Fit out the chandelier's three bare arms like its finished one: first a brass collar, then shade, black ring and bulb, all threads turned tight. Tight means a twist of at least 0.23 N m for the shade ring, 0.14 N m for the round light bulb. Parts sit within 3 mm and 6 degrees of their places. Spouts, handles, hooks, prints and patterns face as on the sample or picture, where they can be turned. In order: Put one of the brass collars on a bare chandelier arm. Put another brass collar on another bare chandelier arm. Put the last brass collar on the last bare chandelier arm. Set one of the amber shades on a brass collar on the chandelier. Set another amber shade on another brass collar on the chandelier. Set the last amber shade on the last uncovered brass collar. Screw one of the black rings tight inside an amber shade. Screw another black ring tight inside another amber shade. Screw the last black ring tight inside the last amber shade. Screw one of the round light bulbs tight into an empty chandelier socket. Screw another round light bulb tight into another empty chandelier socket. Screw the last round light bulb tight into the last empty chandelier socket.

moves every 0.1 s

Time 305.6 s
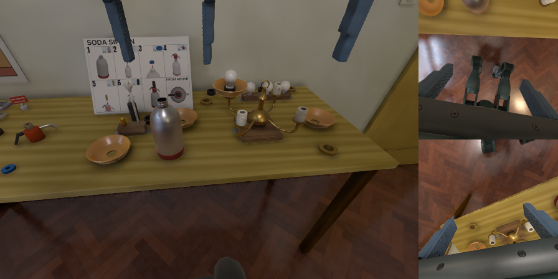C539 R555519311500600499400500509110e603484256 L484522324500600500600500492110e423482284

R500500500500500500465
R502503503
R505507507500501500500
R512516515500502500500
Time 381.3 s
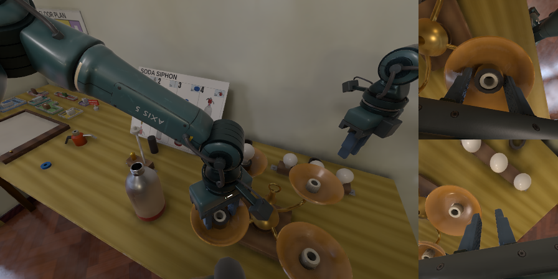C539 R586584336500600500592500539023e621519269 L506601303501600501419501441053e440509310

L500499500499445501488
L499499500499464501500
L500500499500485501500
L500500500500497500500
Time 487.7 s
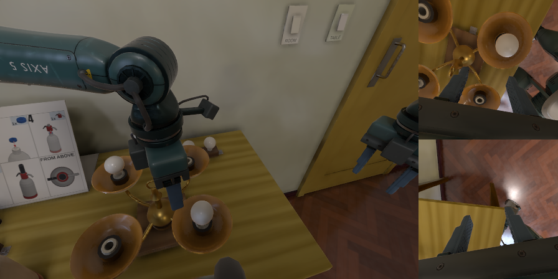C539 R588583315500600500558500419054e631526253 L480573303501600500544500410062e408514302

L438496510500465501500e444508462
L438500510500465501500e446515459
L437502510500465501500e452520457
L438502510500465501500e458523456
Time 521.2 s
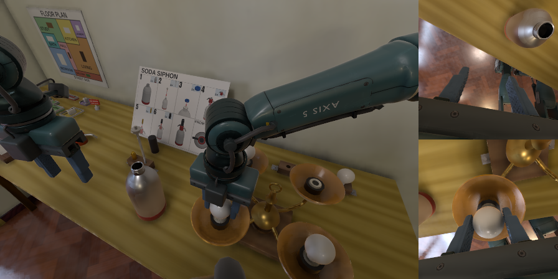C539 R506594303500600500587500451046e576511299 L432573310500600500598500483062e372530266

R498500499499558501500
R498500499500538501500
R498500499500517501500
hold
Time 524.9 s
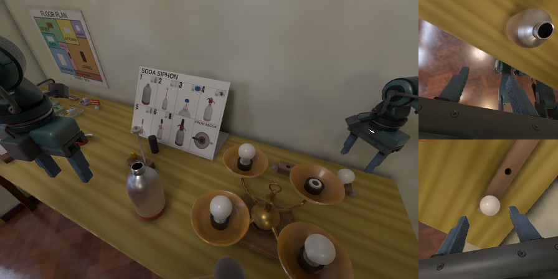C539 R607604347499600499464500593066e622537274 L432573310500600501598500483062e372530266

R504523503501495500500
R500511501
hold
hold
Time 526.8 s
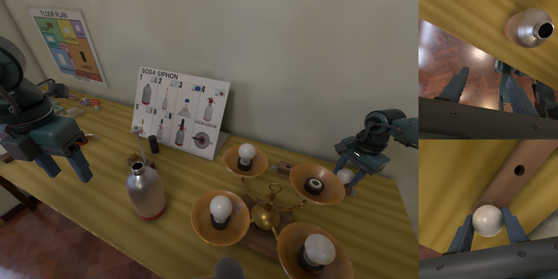C539 R608622348500600500459500591045e620544277 L432573310500600500598500483062e372530266

R500482499
R499468499e504484495 Le500500500
R497457498500497500500
R491448496500490500500
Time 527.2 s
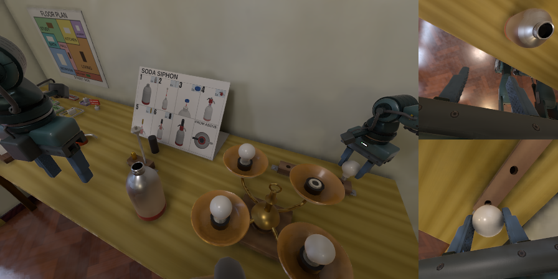C539 R608610347500600500458500591045e621539275 L432573310500600500598500483062e372530266

R484444492500482500500
R473446487500470500500
R465453482500460499500
R460465480500454499500e501484494
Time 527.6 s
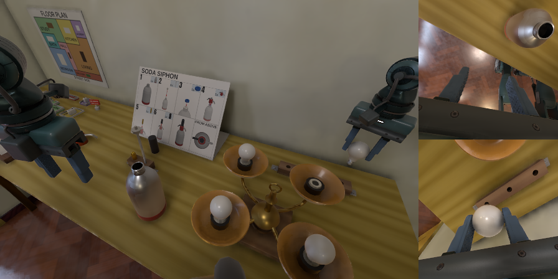C539 R597588342500600501425500567045e623531271 L432573310500600500598500483062e372530266

R458475479500452499500
R458483479499451499500
R457488480499451500500
R458494480499452500500
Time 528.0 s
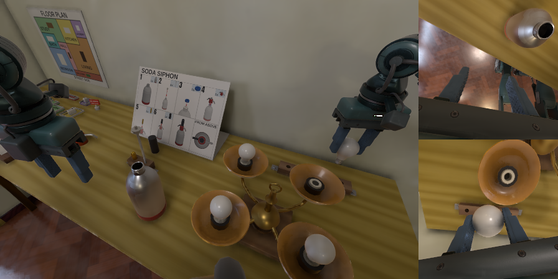C539 R580579333500600501400500502045e622528271 L432573310500600500598500483062e372530266

R461501481500455500500
R473510487500468500500
R485514494500483500500e497502505
R495511498499494500500e499501502
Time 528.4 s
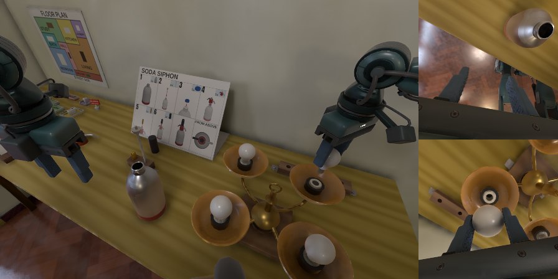C539 R568582328500600501411501455045e621528273 L432573310500600500598500483062e372530266

Re499499501
hold
hold
R500504498500498500500
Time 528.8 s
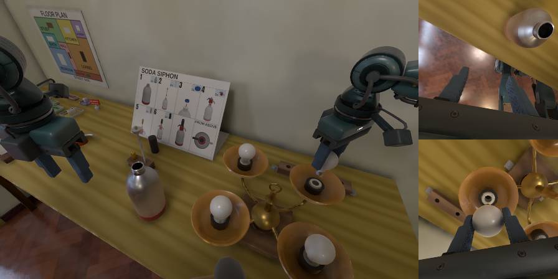C539 R567583327500600500411500454045e621528274 L432573310500600500598500483062e372530266

R500509496500497500500
R501512496500497500500
R501512497
R500511499
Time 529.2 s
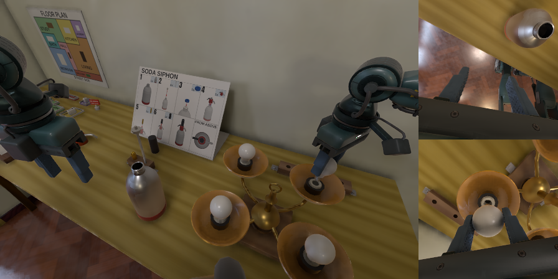C539 R568587326500600500413500451045e621530273 L432573310500600500598500483062e372530266

R500510500
R500509500
R500509500
R500506500
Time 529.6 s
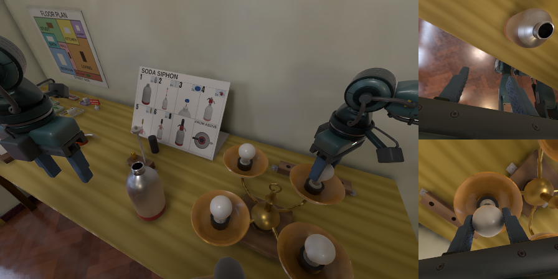C539 R568591326500600500413500451045e622532273 L432573310500600500598500483062e372530266

R500502500500500500497
hold
hold
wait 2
R499501500500524500500
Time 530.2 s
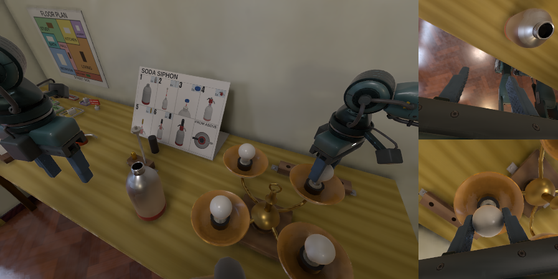C539 R568592326500600500411500454045e622532273 L432573310500600500598500483062e372530266

R499501500500548500500
R499501500500559501500e499498501
R500501500500561501500
R500501500500561501500
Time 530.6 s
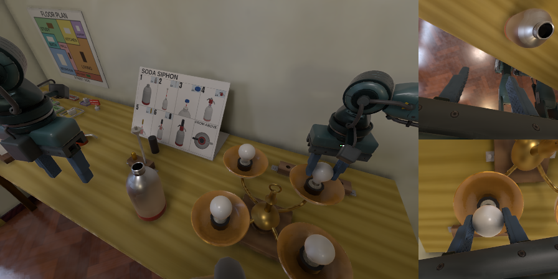C539 R568592326501600500407501536045e622532273 L432574310500600501598500483062e372530266

R500501500500561501500e500497499
R499501500501561501500
R499501501501560502500
R499501501501560502500e501497498
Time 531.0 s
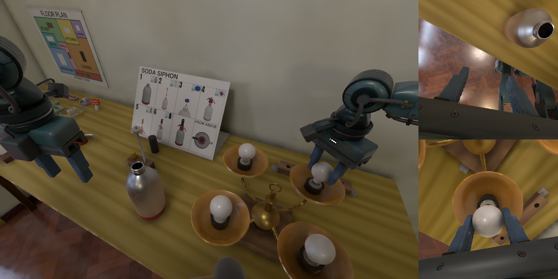C539 R568592326501600499458501591045e621530273 L432573310500600500598500483062e372530266

R499501501501561502500
R499501501501561502500
R499501501502560502500
R499501501502560501500e501497498
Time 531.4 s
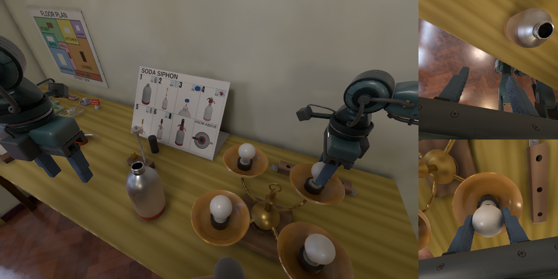C539 R568592326500600499553501585045e621530273 L432573310500600501598500483062e372530266

R500501501501560501500
R500501501501561500500
R499501501501561500500
R499501501501560501500e500497499
